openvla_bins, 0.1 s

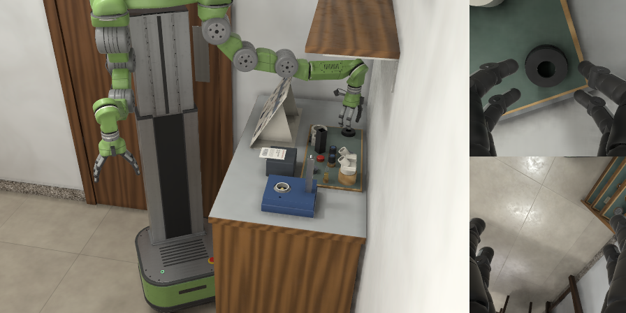R -429 59 1820, 1 84 54, 95 -17 24, 126, tips 18 -74 147, 18 74 147, -18 74 147, -18 -74 147. L 513 -154 2233, 1 84 55, 60 -44 67, 62, tips 19 39 146, 18 -39 146, -18 -39 146, -18 39 146. Base. Camera 1155, -1 -84 -54

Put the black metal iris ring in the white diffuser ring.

128 128 128 128 128 128 255 128 128 128 128 128 128 128 128 128 128 128 128 129 133 131 128 128 128 125 128 128 128 128 128 128 128 128 128 128 128 128 128 128 128
